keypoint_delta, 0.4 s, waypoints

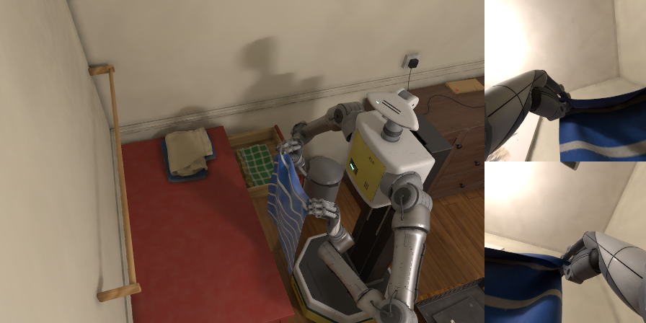R 160 1090 1041, -72 -41 -56, 32 -91 25, 0, tips 19 51 131, 27 59 136, 6 56 134, -11 52 132. L 236 1080 782, -91 -41 5, -41 91 2, 0, tips 19 -54 131, 27 -60 136, 5 -58 136, -11 -52 131. Base. Camera 2328, 0 74 68, 100 0 0

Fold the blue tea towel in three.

R489499498500501499499501499t503529484i494477489m500493496r500500500 L490499497498504499498504499t503473484i493525488m500512493r500500500 B500500500
